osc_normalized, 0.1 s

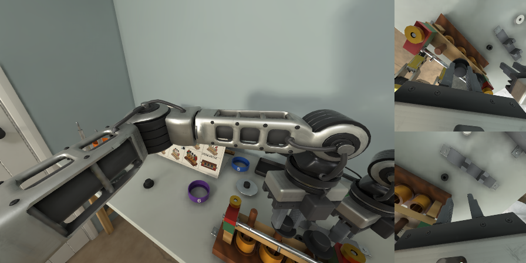R 397 -279 102, 0 0 -100, 51 -86 0, 35. L 341 -115 181, 0 0 -100, 27 -96 0, 26. Base. Camera 129 24 476, 87 23 -44, 26 -97 0

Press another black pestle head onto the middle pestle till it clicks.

[0.000, 0.000, 0.000, 0.000, 0.000, 0.000, 0.37, -0.001, -0.001, -0.004, 0.000, 0.000, 0.000, 0.99, 0.000, 0.000, 0.000]
